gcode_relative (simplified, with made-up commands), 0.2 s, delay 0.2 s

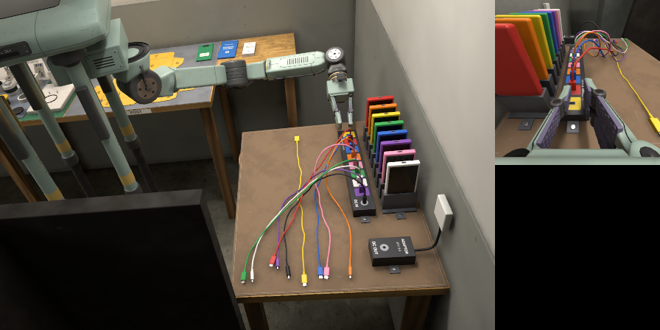R 829 -199 837, -23 -89 -40, -97 25 0, 21. Base. Camera 403 -1226 1665, 7 75 -66, 97 -22 -15

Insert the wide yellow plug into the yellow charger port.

G91 G1 X-14.7 Y6.3 Z4.3 A7.7 B-2.2 C-0.4 S21.0
